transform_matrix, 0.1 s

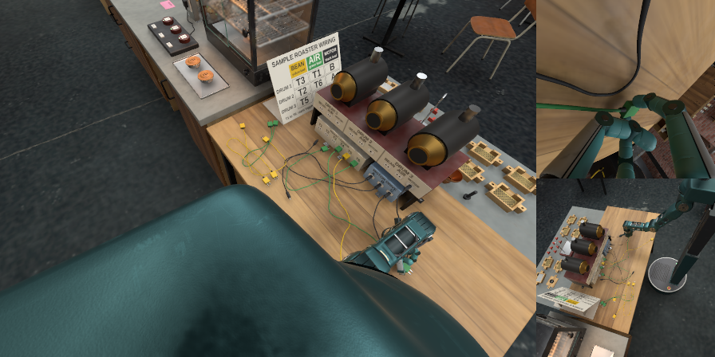R 534 -63 26, 11 -60 -79, 14 -78 61, 30, tips 0 29 106, 18 10 151, -18 10 151. Base. Head 61 60. Camera 63 58 852, 24 43 -87, 87 -49 0
matrix: 0.984 0.139 0.113 0.534 0.179 -0.777 -0.604 -0.063 0.004 0.615 -0.789 0.026; gripper: 0.030; thumb: 0.000 0.029 0.106; index: 0.018 0.010 0.151; middle: -0.018 0.010 0.151
base: 0.000 0.000 0.000
head: 1.059 1.052

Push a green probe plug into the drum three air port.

matrix: 0.965 0.201 0.167 0.529 0.261 -0.755 -0.602 -0.059 0.005 0.625 -0.781 0.049; gripper: 0.016; index: 0.002 0.001 0.142; middle: -0.002 0.002 0.142
